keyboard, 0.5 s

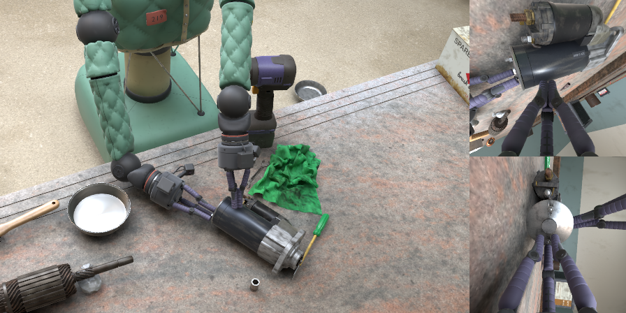R 61 1157 844, 88 9 -46, 33 -81 48, 15. L 123 1101 838, 11 80 -59, 99 -16 -4, 2. Camera 1648, 8 74 67, 99 -11 0

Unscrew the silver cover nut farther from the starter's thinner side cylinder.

R> i56 e6 l29 L> x2
